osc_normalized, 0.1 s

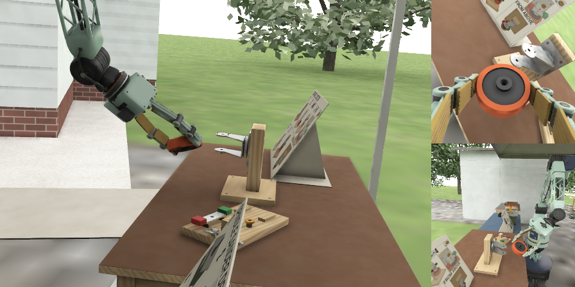R 835 315 135, 72 -32 -62, -1 -90 44, 98. Base. Camera -33 -762 450, 66 72 -22, 74 -66 7

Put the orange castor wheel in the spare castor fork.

[0.033, 0.025, 0.006, 0.107, -0.036, -0.136, 0.00, 0.000, 0.000, 0.000]
